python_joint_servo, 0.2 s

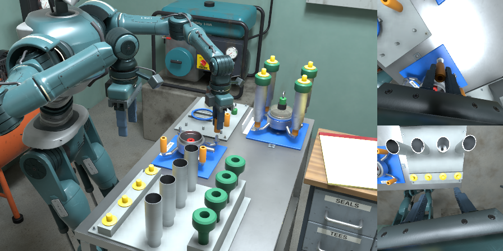R joints 111 78 -85 117 -74 110 -137, 347 -354 273, 1 0 -100, -2 -100 -1, 62. L joints 93 6 -101 64 97 -81 90, 538 2 101, 0 0 -100, 54 -84 0, 21. Torso joints 453. Base. Camera 650 -1209 783, -15 86 -49, 98 18 2
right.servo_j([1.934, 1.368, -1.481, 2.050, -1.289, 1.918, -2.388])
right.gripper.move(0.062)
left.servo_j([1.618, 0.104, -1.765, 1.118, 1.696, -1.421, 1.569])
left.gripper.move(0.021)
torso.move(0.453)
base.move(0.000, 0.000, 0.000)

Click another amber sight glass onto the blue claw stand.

left.servo_j([1.612, 0.103, -1.768, 1.116, 1.691, -1.416, 1.569])
left.gripper.move(0.000)
